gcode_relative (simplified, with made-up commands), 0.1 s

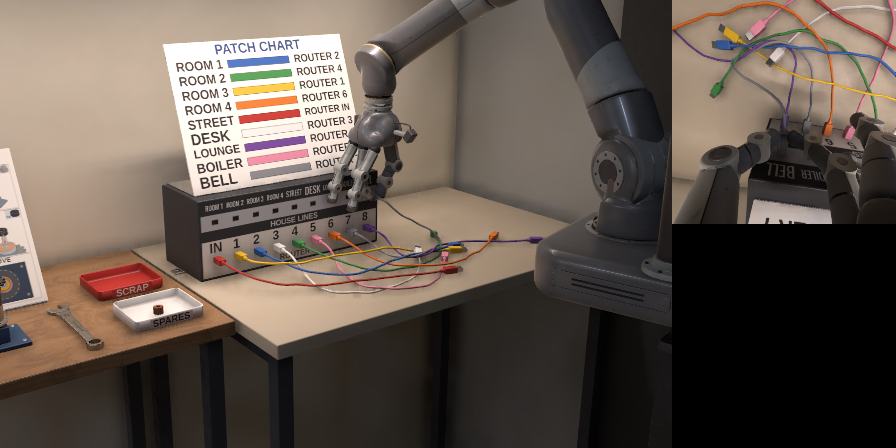R 638 -71 134, 6 -4 -100, 17 99 -3, 8, tips 0 -17 175, 30 95 176, 0 14 177, -30 95 176. Base. Camera -401 1374 604, 59 -75 -29, -78 -62 0

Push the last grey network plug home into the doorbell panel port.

G91 G1 X1.6 Y-0.7 Z-0.4 A-0.1 B-0.4 C0.4 S0.0
